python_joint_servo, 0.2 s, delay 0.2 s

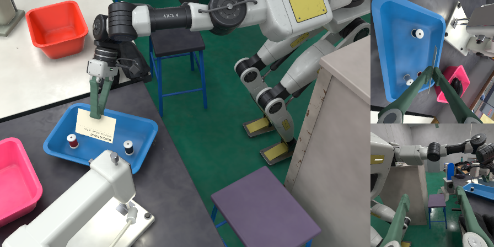R joints 86 54 -43 102 -50 51 -133, 537 -157 251, -18 98 -7, 98 18 9, 124. L joints 122 -1 -52 19 -62 -69 37, 895 260 144, 42 44 -79, 55 58 61, 0. Torso joints 290. Camera 932 1087 1023, -23 -60 -77, -92 38 -2
right.servo_j([1.502, 0.943, -0.754, 1.787, -0.880, 0.894, -2.321])
right.gripper.move(0.124)
left.servo_j([2.127, -0.021, -0.903, 0.338, -1.082, -1.207, 0.649])
left.gripper.move(0.000)
torso.move(0.290)

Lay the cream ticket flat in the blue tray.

right.servo_j([1.528, 0.967, -0.736, 1.835, -0.844, 0.888, -2.267])
left.servo_j([2.123, 0.015, -0.799, 0.463, -1.170, -1.331, 0.705])
torso.move(0.252)
